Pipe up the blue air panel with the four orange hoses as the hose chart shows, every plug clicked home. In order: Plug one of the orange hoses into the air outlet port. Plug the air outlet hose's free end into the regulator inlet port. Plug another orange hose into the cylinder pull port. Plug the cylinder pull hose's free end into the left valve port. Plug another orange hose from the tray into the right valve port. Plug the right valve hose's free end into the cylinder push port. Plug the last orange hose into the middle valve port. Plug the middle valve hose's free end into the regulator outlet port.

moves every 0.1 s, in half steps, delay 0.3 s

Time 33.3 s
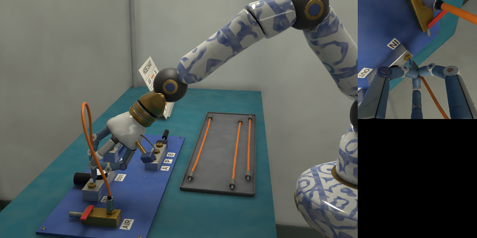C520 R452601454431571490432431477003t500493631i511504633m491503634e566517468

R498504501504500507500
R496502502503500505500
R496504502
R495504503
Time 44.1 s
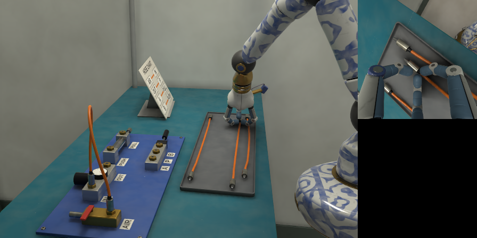C520 R552622580504592538492538408012t500481630i514507632m493504633e587508511

R500464500t500504499i495498498m504498496
R500456500t500506498i492496496m507497494
R499454498t500505498
R500460500t500504498i492496495m508497494
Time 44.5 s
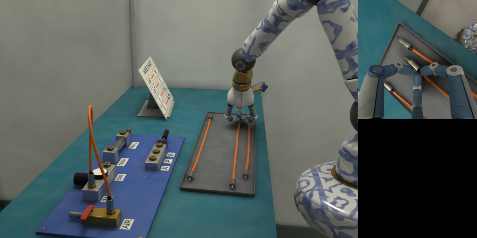C520 R552619580504593538491538408011t500480632i514507633m495502634e590507509

R500474500t500502500i493498497m507498496
Ri494499497
R500498500t500500501
Ri493499497
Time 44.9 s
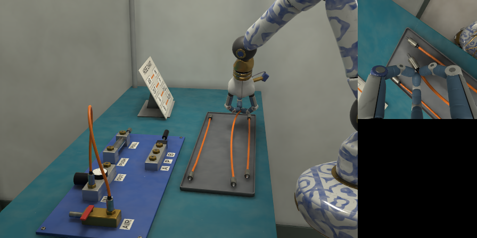C520 R552610579504592538491538408005t500486630i513505632m495500633e593505506

hold
hold
Rt500501500
hold
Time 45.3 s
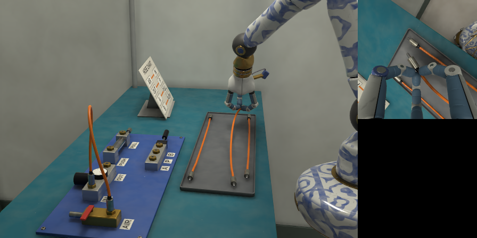C520 R552609579504593538491538408005t500487631i512505633m495500633e594504506

R496498497498500501500m507498495
R487496493496502505500i493498496
R474494489490506507500m508498495
R461490482486508512500
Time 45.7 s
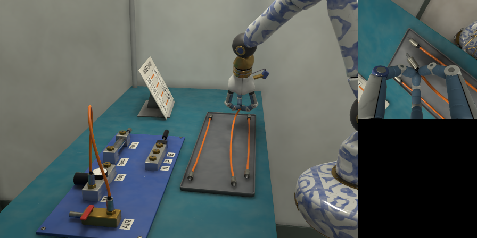C520 R552609579504593538491538408004t500487631i512505633m495500633e594504506

R448488475482510517500
R442486472477512521500
R434484470475512525500t500501500i492498496
R431482469475512525500
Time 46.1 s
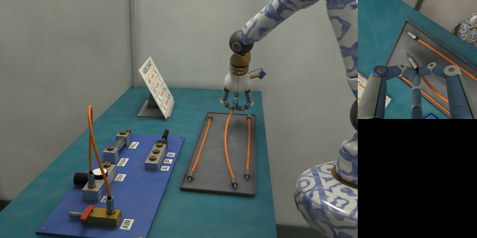C520 R545608576499595530485530406004t500487631i512504633m496500634e593505508

R429482465475512525500t500502499i491498495m509497493
R425484465473512526500i490497495m510497493
R424482464473512526500t500502499
R424482464473514526500
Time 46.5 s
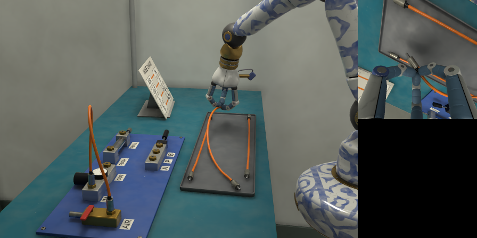C520 R530604569484598514473510404004t500487631i512504633m495500634e593507511

R426482463472514524500
R427484464472512524500
R427484464475512525500
R426484463475514525500
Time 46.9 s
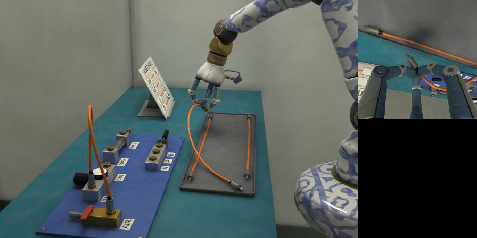C520 R514601561468595498464485408004t500488631i512504634m495500634e591509515

R427484464473514526500t500503499e488514516
R429486465473514526500
R432486466475514525500
R432486466475514525500
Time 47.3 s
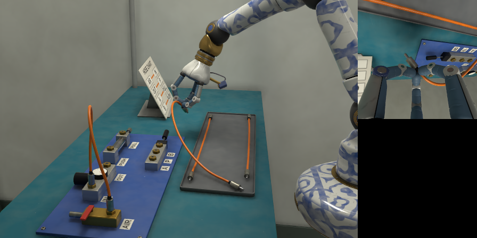C520 R497597552451586484460462416003t500488631i512504634m496500634e588512519

R430486467473514526500
R429486465473514526500
R431486464475514525500
R431488464475514525500
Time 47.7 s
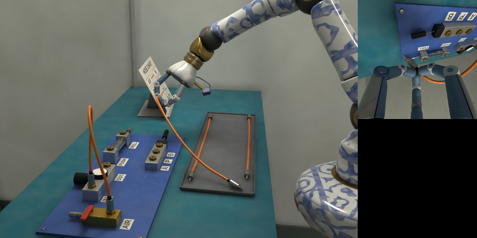C520 R482594545435572475461441429003t500488631i512504634m496500634e586516523

R437492468478512523500
R447504474483510518500m510496493
R460514480488508511500
R471524488494504506500
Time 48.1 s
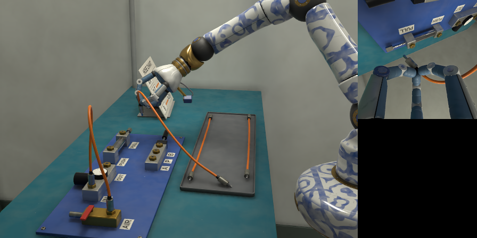C520 R467590537421554470467423446003t500488631i512504634m496500634e583522530

R482524492t500501500i492499496m508498495
R491516496
Ri493499496m507498496
hold
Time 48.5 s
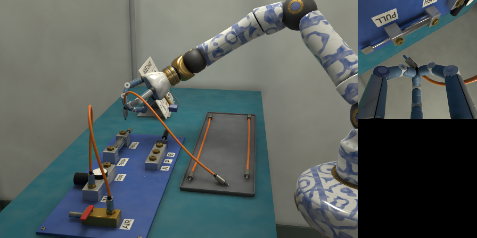C520 R458594534417546470471417453003t500488631i512503634m496500634e580528534

hold
Rm508498496
Ri492499495m508498495
Rt500502499i491498495m509497494
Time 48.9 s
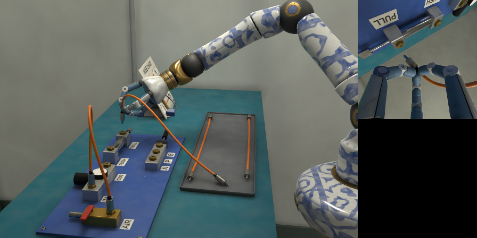C520 R458595533416546470471417453003t500488632i512503634m496500634e580528534

R500500500497500499500t500503499i490498494m510497493
R502502499495500498500t500503498i489497493m510496492
R503504501491500496500t500503498
R504506503485500492500
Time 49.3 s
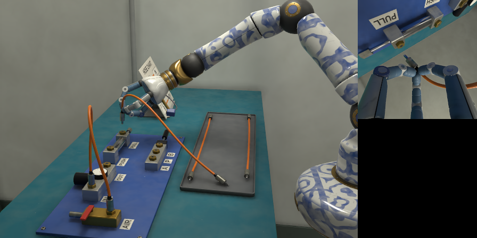C520 R458595533416546470471417453003t500488632i512503635m496500634e580528534

R501508502482500492500
R501508502485500492500
R503508501488500495500
R503512501494500497500
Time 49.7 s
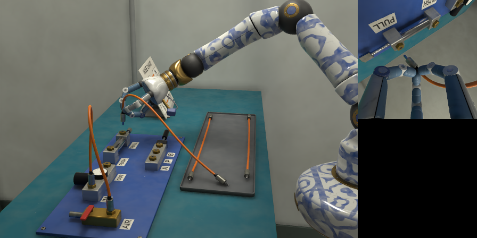C520 R458596533418546466468414460003t500488632i512503634m496500634e578529534

R501514502
hold
R500502500
hold
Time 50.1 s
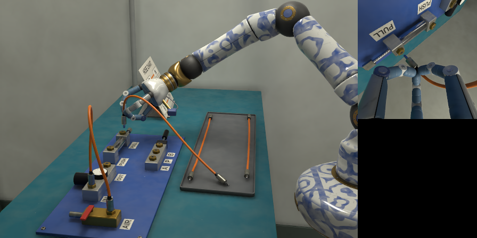C520 R459598534420547463465413466003t500488632i512503634m496500634e577531535

hold
hold
R500500500501500497500
R497500499501500493500
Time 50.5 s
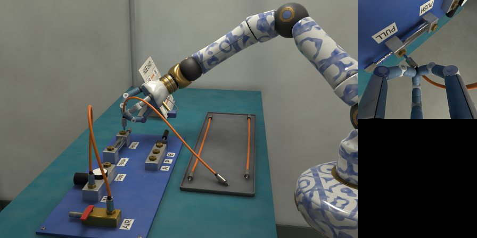C520 R459599534420547463465413466003t500488632i512503634m496500634e577531535

R497502499
R496504497501498497500
R496504502
R494504501
R493504499
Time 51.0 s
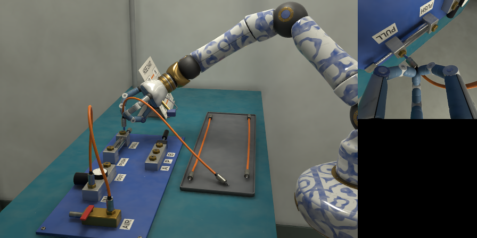C520 R458599533421549463462414466003t500488632i512503634m496500634e575531534

R495504498
R497504499
R501506502
R503506501
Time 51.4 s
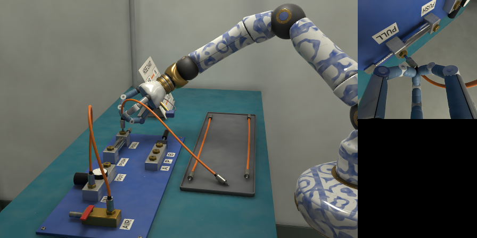C520 R457601533422550462462414466003t500488632i512503634m496500634e574532534

Rt500503498
hold
hold
hold
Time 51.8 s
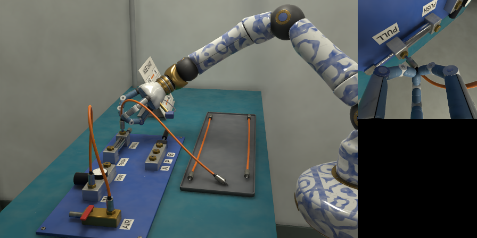C520 R457601534422549462462414465003t500488631i512503634m496500634e574532534

hold
hold
hold
R500510500
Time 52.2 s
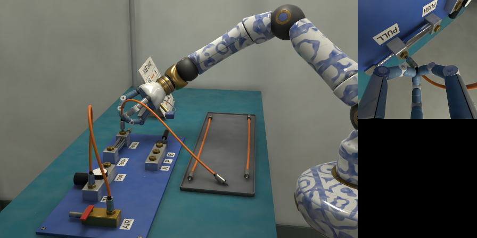C520 R457601533422549462462414465003t500488631i512503634m496500634e574532534

R500518500
R500522500
R499524498
R499528498
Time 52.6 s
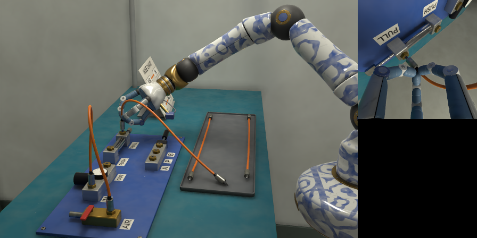C520 R457602534422549462462414465003t500488631i512504635m496500634e574533534

R499528498m511494492
R497532499
R497534499
R496534497
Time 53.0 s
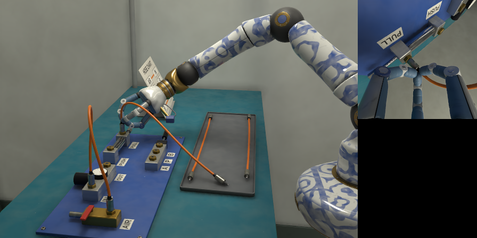C520 R457605534421549462463414465004t500490630i512508635m495504635e574535536

R496524497
R495512498
R495500498
R496490497
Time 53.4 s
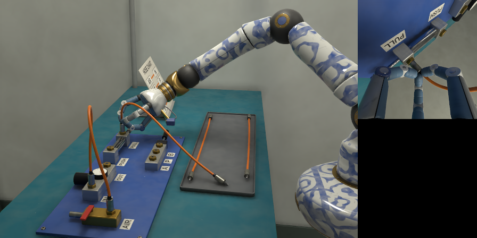C520 R458606534421548462463414466007t500491630i511511635m494507636e574536537

R497484499
R498486501
R500490500t500502500m511496492
Rt500503499m511496491
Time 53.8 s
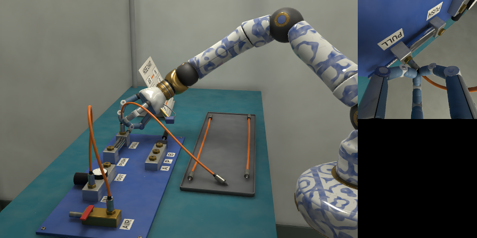C520 R457604533422550462462414466003t500489630i512504634m495501635e574534535

hold
hold
hold
Ri489497493
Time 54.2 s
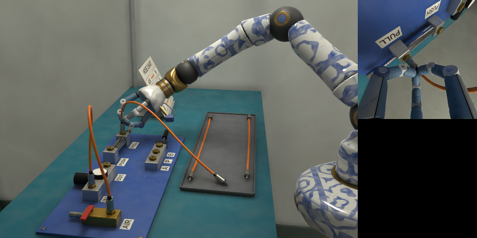C520 R457604533422550462462414465003t500488631i512503634m495499635e574534535

Rt500501499i492499494m507499493
Rt500496500i499503496m497505496
Rt500493501i505506498m489510497
Rt500493502i506507499m488511499
Ri506508501m490507501
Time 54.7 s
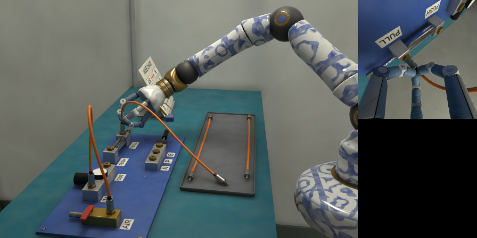C520 R457604533422550462462414465004t500488631i512502633m495500634e574534535

Rt500498501i503504501
Ri501501500
hold
hold
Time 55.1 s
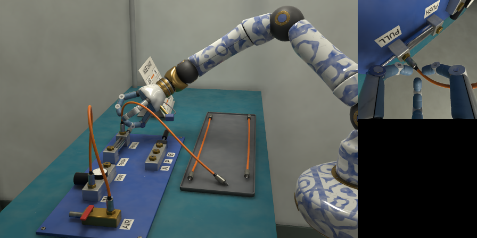C520 R457603533422550462462414465024t500481633i517511633m483510633e574533535

hold
R506496503
R513492507
R522488511
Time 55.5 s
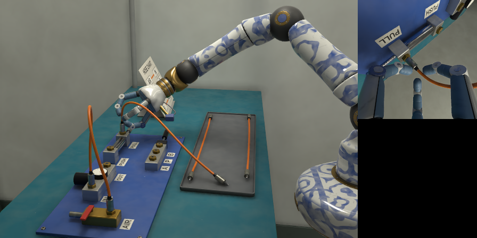C520 R457603533422550462462414466024t500480633i518510632m483510633e574533535

R530486514
R538482512501502497500
R547482507499506494500
R547484495496510484500
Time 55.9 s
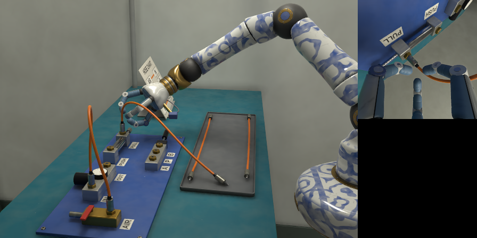C520 R461601535422550462462414466024t500480633i518510632m483510633e577531535

R544488485496516475500
R540488474495520469500
R544488472494522467500
R543488470494520467500
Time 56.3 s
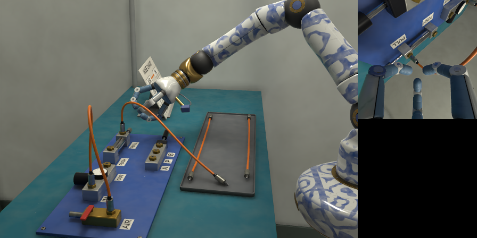C520 R471598535424557467451418471024t500480633i518510632m483510633e583521529

R543488470494520467500
R543488470494522467500
R541490471496522466500
R540492472496522466500
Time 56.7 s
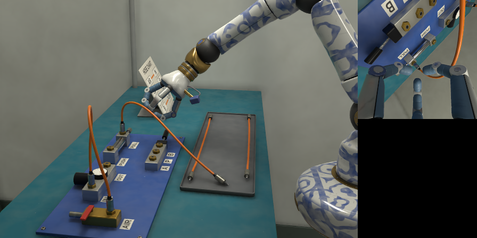C520 R481596529435572475430431484024t500480633i518510632m483510633e585511514

R538490473496522466500
R535490472494522467500
R532492471494522467500
R537494467494520467500
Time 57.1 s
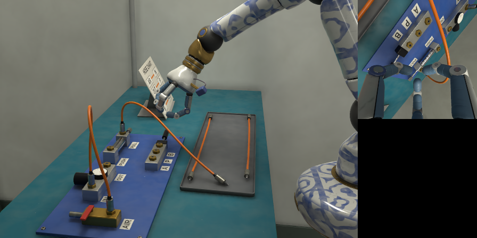C520 R490594524449584482414448499024t500480633i518510632m483510633e587506503

R544494459494520467500
R543494457494522467500
R537496455496522466500
R531500452496520466500
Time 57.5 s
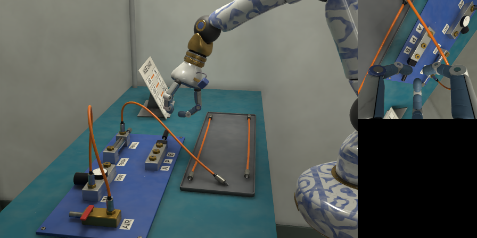C520 R498593517467593484406469516024t500480633i518510632m483510633e588504496

R528504451494520467500
R526506450494522467500
R522508452494522467500
R518510454492522468500
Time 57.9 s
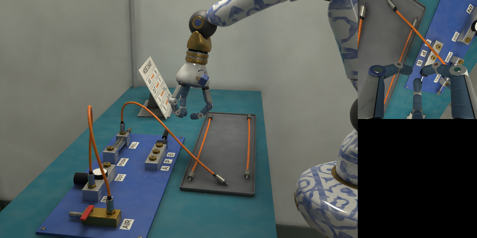C520 R506593507487598485406492532024t500480633i518510632m483510633e586504492

R517512455492522468500
R516512453494522467500
R515514451494520467500
R516518453492520468500
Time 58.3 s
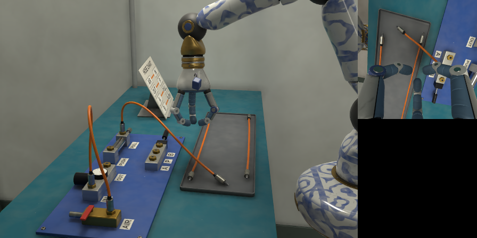C520 R511595497507598480413516547024t500480633i518510632m483510633e580506491

R515520456493522470500
R515526460496518475500
R516536466497512481500
R515540476497506490500
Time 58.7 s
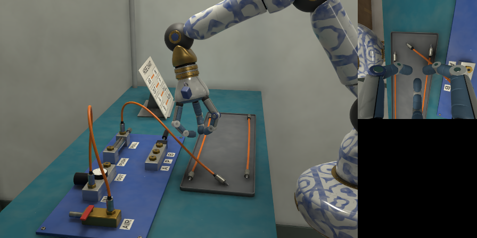C520 R515598486526593473428537559024t500480633i518510632m483510633e573511489

R510536485
R507524492
hold
hold
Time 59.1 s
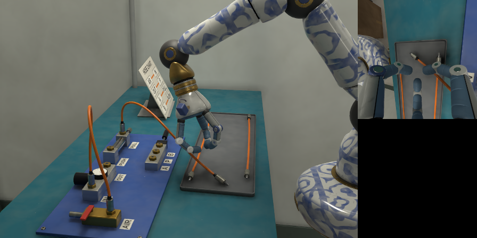C520 R518606481532590470435544562024t500480633i518510632m483510633e569513489

hold
hold
R507512496500496500500
R514526488500490500500
R518534483500484500500
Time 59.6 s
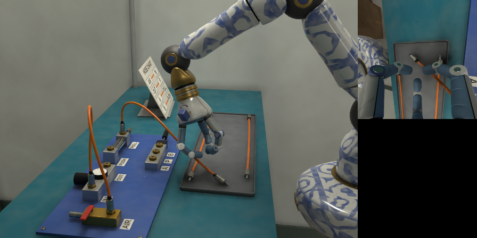C520 R518607480532590470435544562024t500480633i518510632m483510633e569513488

R520538482500484500500
R516534487498490501500
R511526492500496500500
R508522494
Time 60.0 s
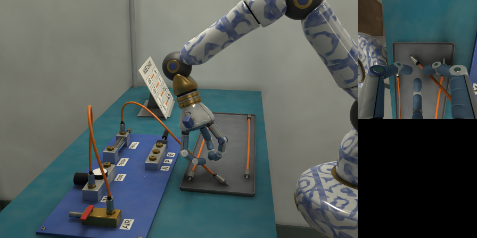C520 R520612478534590472431544557024t500480633i518510632m483510633e568514488

R506522494
hold
R500504500
R500500500
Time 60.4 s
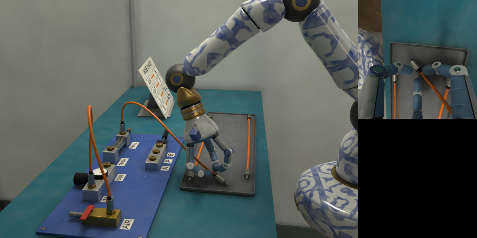C520 R523619476536590474428544554024t500480633i518510632m483510633e566515487

hold
Rt500503500i498499500m503498500
Rt500506500i496498500m504497500
Ri496498500m505497500
Rt500505500i496498500m505497500
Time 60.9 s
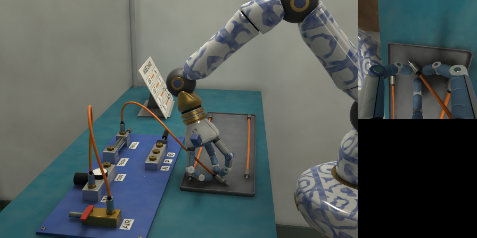C520 R523620476535590474428544554024t500480633i518510632m483510633e566515487

Rt500504500i496498500m505497500
Rt500499500i496498500m505497500
Ri496498500m505497500
Ri496497500m505497500
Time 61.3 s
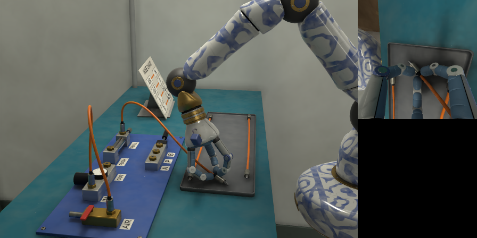C520 R523620476535590474428544554011t500488633i513507632m489506633e566515487

Rt500503499i498499499m502499498
Rt500506498i495498496m505498495
Rt500507497i493497494m508497493
hold
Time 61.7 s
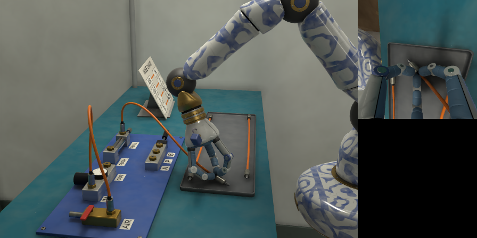C520 R523620476535590474428544554008t500486633i511505634m491504634e566515487

hold
hold
hold
hold
